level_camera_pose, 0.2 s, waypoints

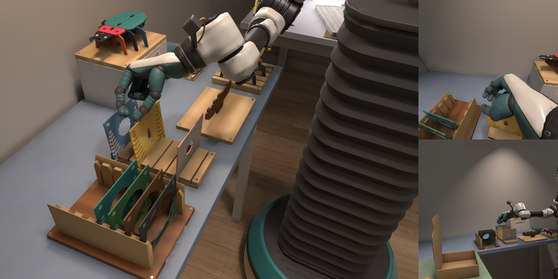R -134 400 534, -34 72 -61, -91 -10 40, 12, tips 15 33 124, 24 60 125, 7 60 125, -10 40 66, -21 39 60. Base. Camera 540, 3 65 76, 100 -4 0
R466600384466572439409490540012t500500500i500500500m500500500r500500500l500500500 B500500500

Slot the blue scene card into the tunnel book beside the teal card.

R465600396464569437409490540013m500501500r500500499 B500499500
